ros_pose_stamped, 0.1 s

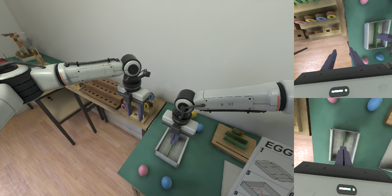R 448 -57 64, 0 0 -100, -38 -93 0, 2. L 499 140 148, 0 1 -100, -37 -93 0, 54. Base. Camera 153 16 569, 75 14 -65, 19 -98 0
right_pose: {position: {x: 0.4485, y: -0.0567, z: 0.0644}, orientation: {x: -0.981, y: 0.193, z: 0.000, w: 0.002}}
right_gripper: {position: 0.0023}
left_pose: {position: {x: 0.4994, y: 0.1402, z: 0.1479}, orientation: {x: -0.982, y: 0.186, z: 0.003, w: 0.002}}
left_gripper: {position: 0.0541}
base: {forward: 0.0000, left: 0.0000, turn_left: 0.000}

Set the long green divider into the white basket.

right_pose: {position: {x: 0.4485, y: -0.0562, z: 0.0598}, orientation: {x: -0.981, y: 0.193, z: -0.002, w: 0.002}}
right_gripper: {position: 0.0000}
left_pose: {position: {x: 0.4994, y: 0.1401, z: 0.1478}, orientation: {x: -0.983, y: 0.186, z: 0.003, w: 0.002}}
base: {forward: 0.0001, left: 0.0000, turn_left: 0.001}
